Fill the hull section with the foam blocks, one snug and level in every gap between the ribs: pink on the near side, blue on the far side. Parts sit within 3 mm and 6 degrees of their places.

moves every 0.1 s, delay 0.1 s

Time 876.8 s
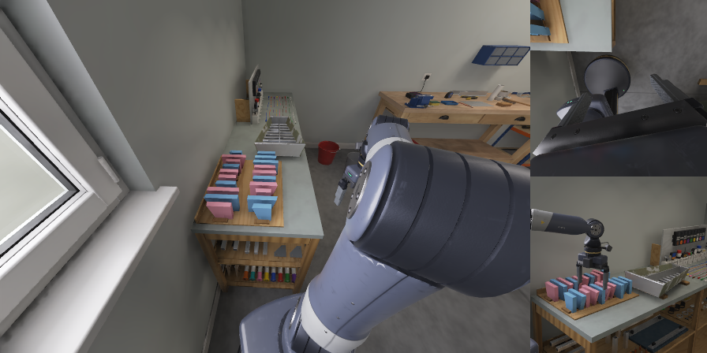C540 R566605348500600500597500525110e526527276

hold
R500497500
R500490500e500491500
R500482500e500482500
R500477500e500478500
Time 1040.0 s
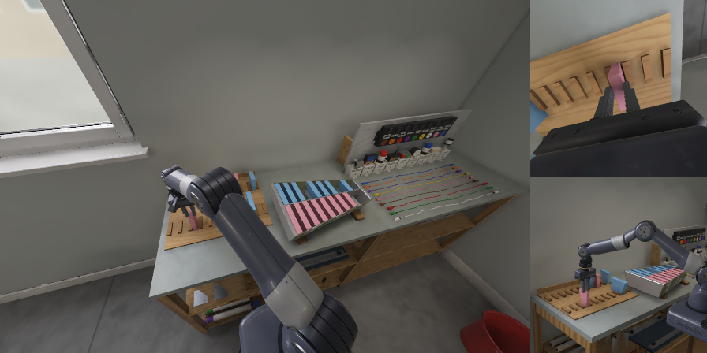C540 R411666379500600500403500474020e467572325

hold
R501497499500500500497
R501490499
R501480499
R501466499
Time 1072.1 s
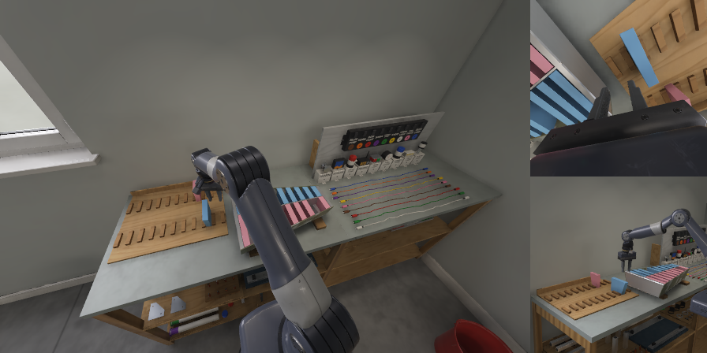C540 R436654390501600502400501494035e483559327

R472512491498484501500
R487513496500494500500
R497507498
R500502499500500501500
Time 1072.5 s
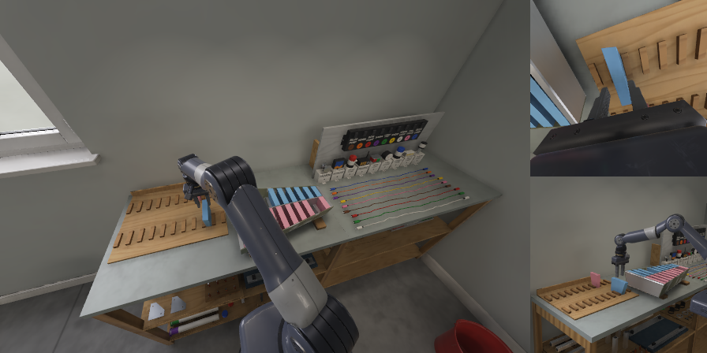C540 R425659387501600500404501473035e475566328

hold
R502499500
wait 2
R502499500
R503498500
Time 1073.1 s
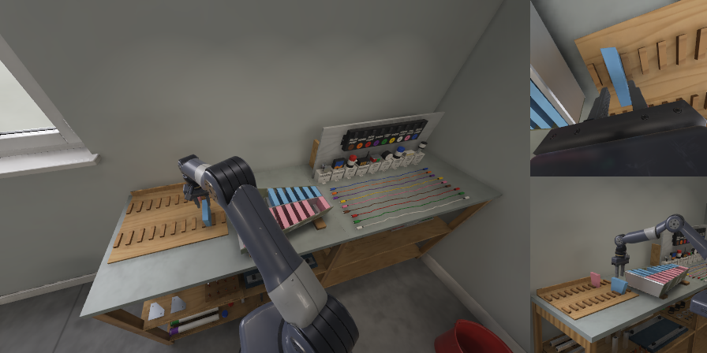C540 R425659387501600500404500473035e475566328

hold
R502499499
hold
hold
R500508500
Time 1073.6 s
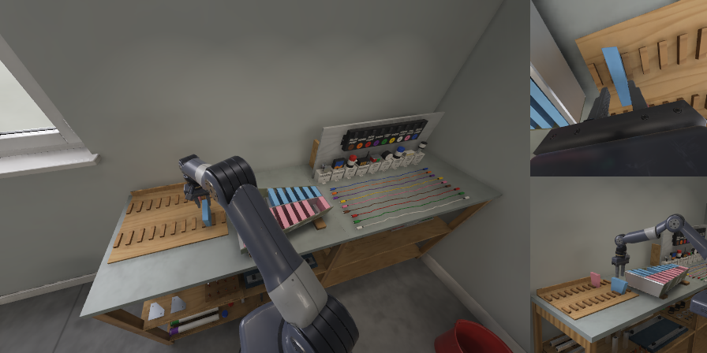C540 R425659387501600500404500474035e475566328

R498516500500500500497
R499519500
R500517500500500500497
R502510499
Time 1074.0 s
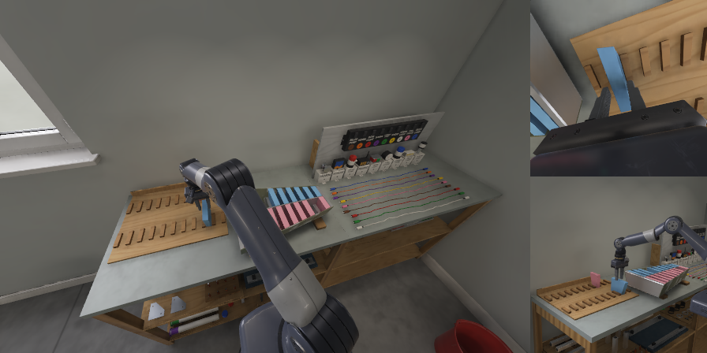C540 R425665388501600500404501474032e474569329

R501502499500500500497
hold
R501499499500500500497
hold
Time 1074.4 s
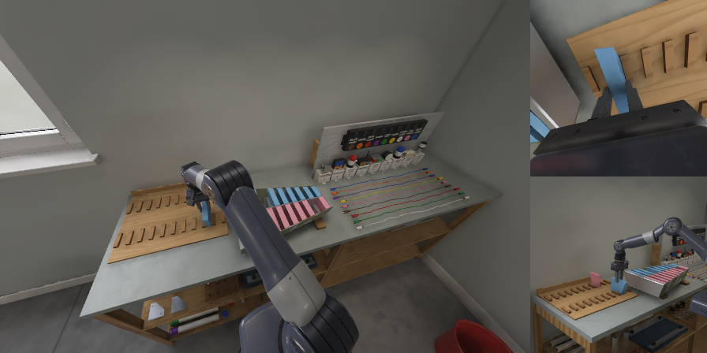C540 R425668388501600499404501474027e473571330

R502499499500500500497
R502498500
R501495500500500500497
R501488499
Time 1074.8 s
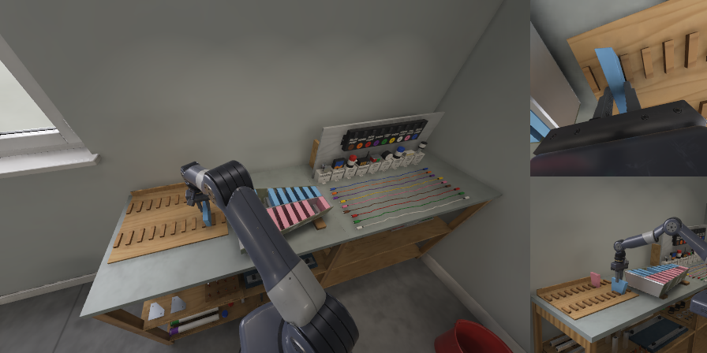C540 R425668388501600499404501474022e473571330

R501479499500500501497
R502465499
R502453499
R505444500501501500497
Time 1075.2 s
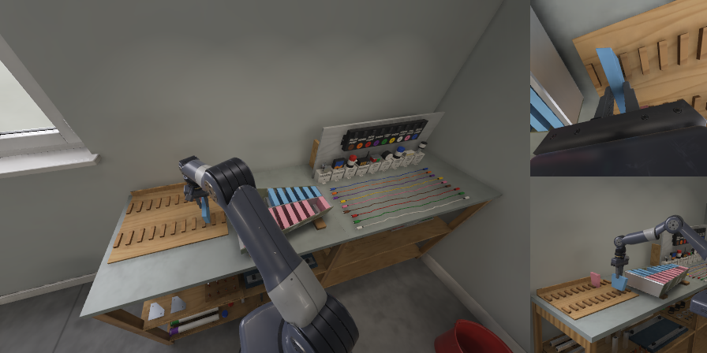C540 R425659388500600499404500474019e475567328

R511443501500504500500
R522456503500518500500
R531474505500533500500
R536487506500542500500
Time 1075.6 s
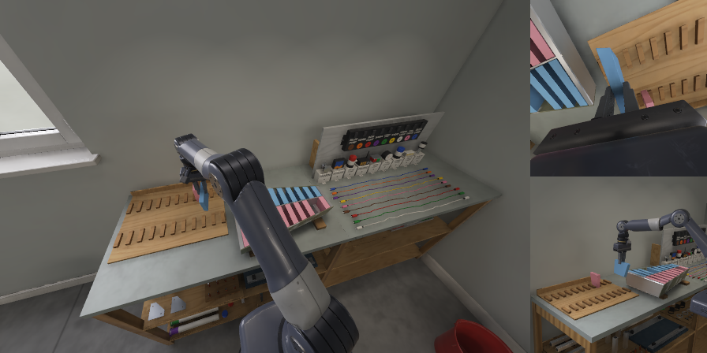C540 R429637389500600500401500485018e481558324

R536495506499546500500
R534499506499546500500
R534500507500547499500
R534499506500546499500
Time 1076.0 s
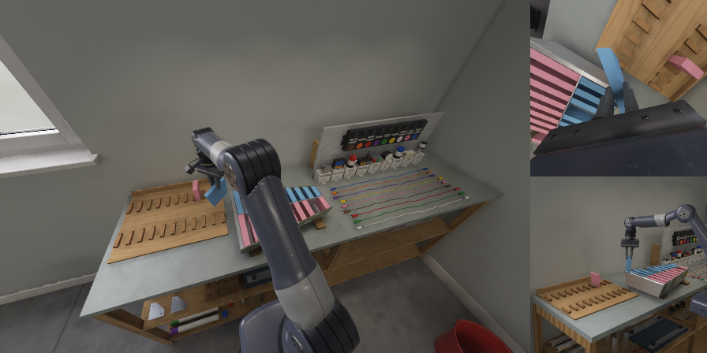C540 R444634392500600499414500550018e489552323

R535499506500546500500
R534499506500546500500
R534499506500546500500
R534499506500546500500
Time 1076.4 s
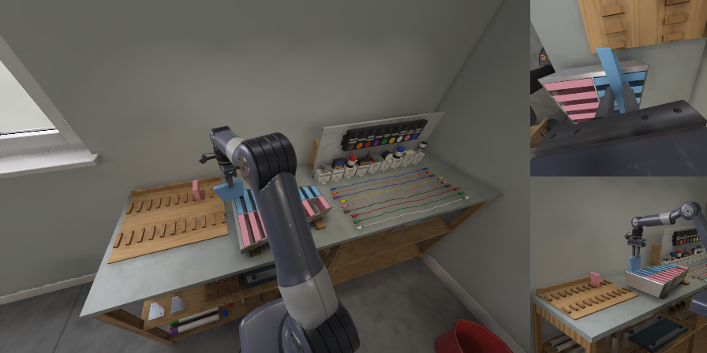C540 R459634394500600499467501594018e496548323

R534499506500546500500
R534499506500546500500
R534499506500547500500
R535500506500547499500
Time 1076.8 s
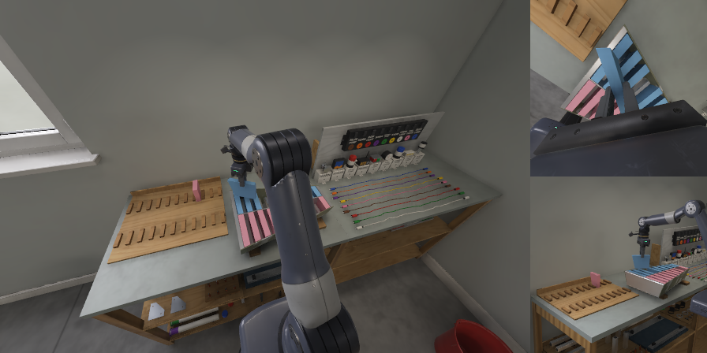C540 R471634397499600500526500596018e503546323

R534500506500545499500
R535503506500544500500
R534506506500540500500
R525509504500526500500
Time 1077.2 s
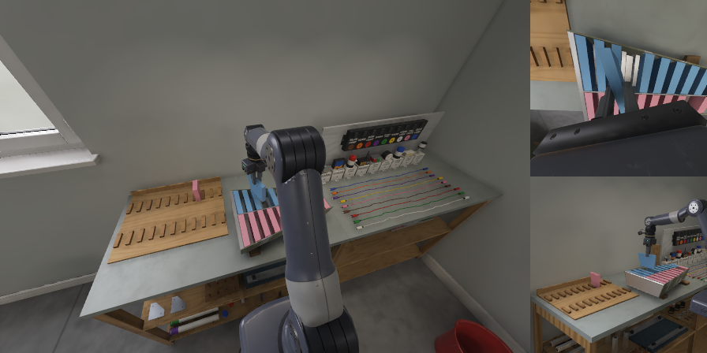C540 R488635400500600500587500550018e509545323

R514511502500511500500
R506508500500503500500
hold
hold
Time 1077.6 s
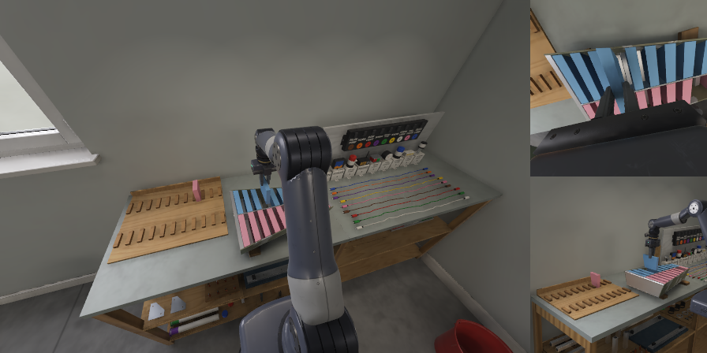C540 R495639402500600500596500527018e512546325

hold
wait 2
R499499499
hold
hold
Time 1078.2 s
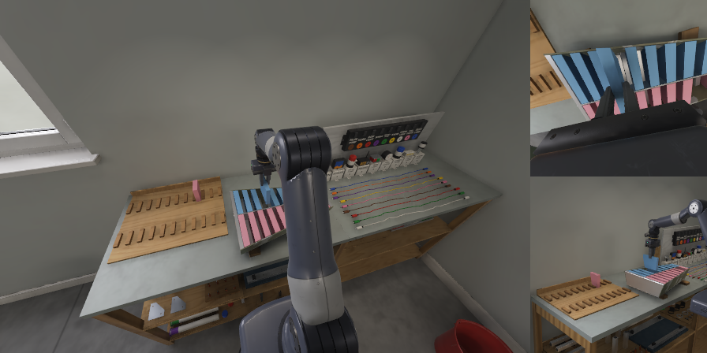C540 R495639402500600500596500527018e512546325

hold
R501507499
R501515498
R502524498501500500500
R502530497
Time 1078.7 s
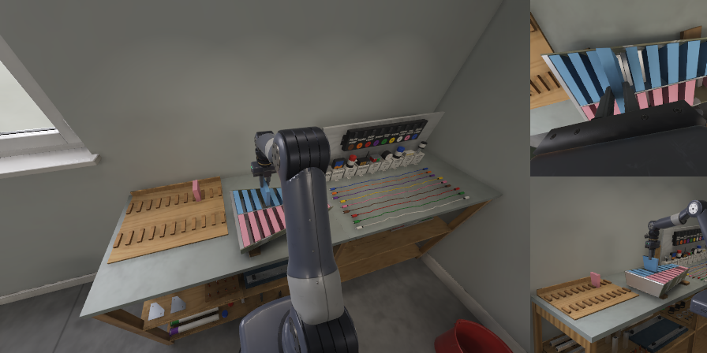C540 R495641401500600500596500527018e512547326

R502532496
R501532496
R501529496
R501524497
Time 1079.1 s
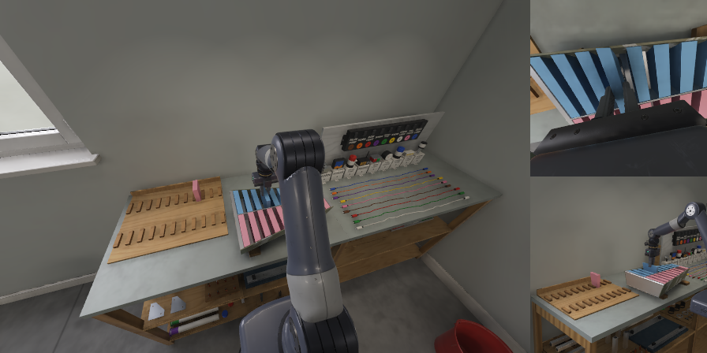C540 R496656400500600501596500527018e511550330

R502515497
R501508498500500500513
hold
R501500499
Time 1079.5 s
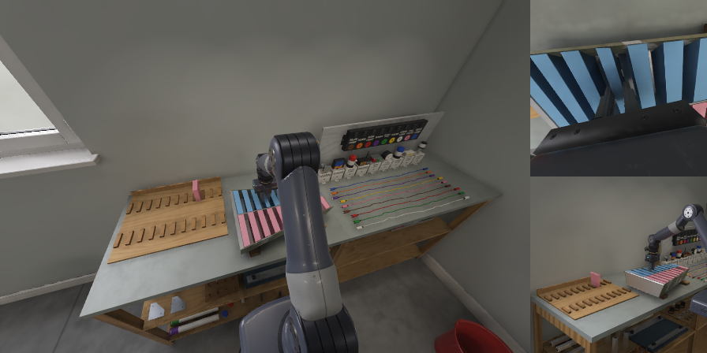C540 R496664399500600501596500527021e510553333

R501499499
hold
hold
hold
R501491499
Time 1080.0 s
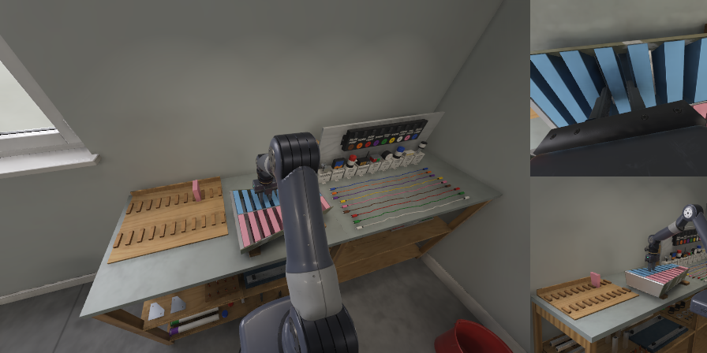C540 R496664399500600501596500527031e510553333

R498482500500499500503
R487475502499492499500
R475475504497482498500
R466483505496469497500
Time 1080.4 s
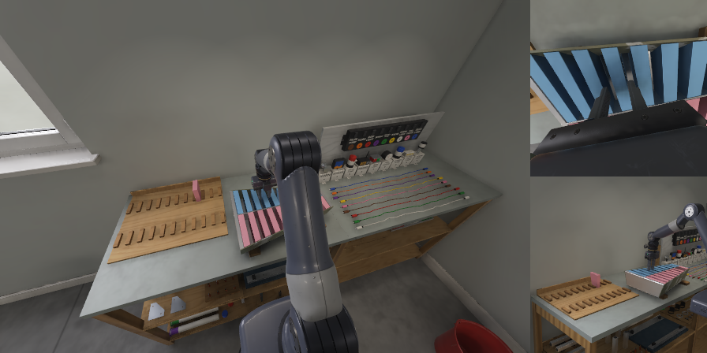C540 R493657400500600500595500532034e509551331

R462494506494460497500
R460499508494457495500
R459499509495455494500
R460499509497455494500
